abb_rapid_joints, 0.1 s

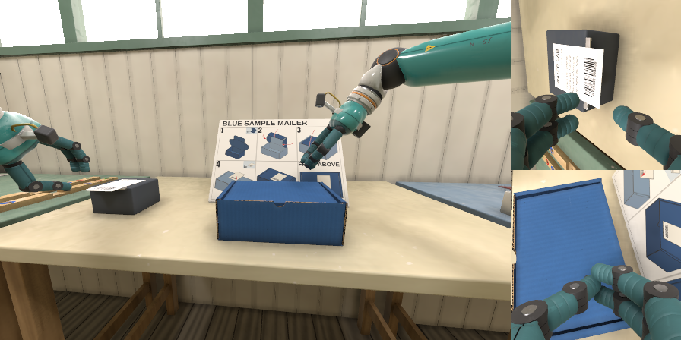R joints 97 56 -60 78 -70 67 -133, 615 -79 946, 9 60 -79, 99 -14 0, 0, tips 0 -4 145, 12 4 146, -12 5 146. L joints 83 113 -78 123 -125 32 -120, 528 438 920, 71 1 -70, -70 0 -71, 30, tips 0 24 145, 12 -23 147, -12 -23 147. Torso joints 412. Base. Camera 192 9 998, 98 9 -17, 9 -100 0
T_ROB_R: MoveAbsJ [96.6,56.5,-59.8,78.3,-69.5,67.4,-132.9], vmax, fine, tool0;
T_ROB_R: g_MoveTo 0.0;
T_ROB_R: Set_thumb [0.0,-4.1,144.7];
T_ROB_R: Set_index [11.5,4.1,146.0];
T_ROB_R: Set_middle [-11.5,4.7,145.8];
T_ROB_L: MoveAbsJ [83.0,113.3,-78.2,122.9,-125.4,32.2,-119.7], vmax, fine, tool0;
T_ROB_L: g_MoveTo 30.0;
T_ROB_L: Set_thumb [0.0,24.2,145.1];
T_ROB_L: Set_index [11.5,-22.7,146.6];
T_ROB_L: Set_middle [-11.5,-23.2,146.7];
Set_torso [411.9];
Set_base [0.0,0.0,0.0];

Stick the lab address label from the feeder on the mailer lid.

T_ROB_R: Set_thumb [0.0,-1.1,143.7];
T_ROB_R: Set_index [11.5,1.2,145.0];
T_ROB_R: Set_middle [-11.5,2.7,144.8];
T_ROB_L: MoveAbsJ [82.2,111.4,-78.6,121.2,-126.9,31.3,-119.1], vmax, fine, tool0;
T_ROB_L: g_MoveTo 30.2;
T_ROB_L: Set_thumb [0.0,23.8,145.3];
T_ROB_L: Set_index [11.5,-23.1,146.7];
T_ROB_L: Set_middle [-11.5,-23.5,146.8];
Set_base [0.2,0.1,0.0];
